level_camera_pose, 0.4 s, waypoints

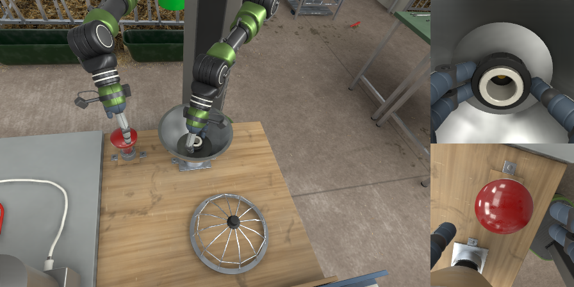R -205 573 477, 0 100 0, -54 0 84, 93, tips 0 -56 145, 12 54 147, -12 55 147. L 15 633 485, 0 100 1, -34 1 -94, 50, tips 0 34 145, 12 -32 146, -12 -33 146. Base. Camera 715, 10 79 60, 99 -12 0
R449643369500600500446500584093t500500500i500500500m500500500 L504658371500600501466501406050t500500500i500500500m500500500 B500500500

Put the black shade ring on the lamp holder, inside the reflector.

R449643369500600500446500584094t500499500 L504658371500600501473501404036t500498500i500501500m500501500
